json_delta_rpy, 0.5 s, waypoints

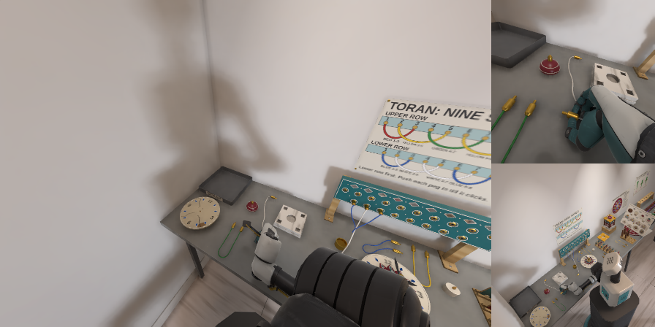R 310 -410 4, 40 7 -92, 16 -99 0, 2, tips 18 34 106, 19 57 108, 6 44 69, -10 40 62, -21 40 55. Base. Head -45 35. Camera 54 -67 717, 58 -58 -58, -71 -71 0

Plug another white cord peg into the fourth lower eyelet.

{"arm": {"position": {"x": 7.1, "y": -21.2, "z": 50.0}, "rotation": {"roll": -4.6, "pitch": -2.7, "yaw": -3.0}, "grip": 0.00, "thumb": {"thumb_x": 0.0, "thumb_y": 4.0, "thumb_z": -1.5}, "index": {"index_x": 0.8, "index_y": -5.1, "index_z": -2.4}, "middle": {"middle_x": 0.1, "middle_y": 0.0, "middle_z": -4.4}, "ring": {"ring_x": 0.1, "ring_y": 1.1, "ring_z": -4.0}, "little": {"little_x": -0.2, "little_y": 0.6, "little_z": -2.9}}, "base": {"forward": 0.0, "left": -0.3, "turn_left": 0.0}}
